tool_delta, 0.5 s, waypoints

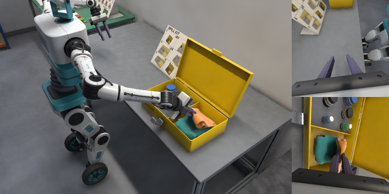R 228 852 862, 58 72 39, 59 -70 40, 11. L -300 821 1639, 37 85 -38, -72 0 -70, 51. Base. Camera 994, -1 65 76, 100 1 0

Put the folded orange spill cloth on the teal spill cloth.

R500466507511500500496 L500500500 B500500500
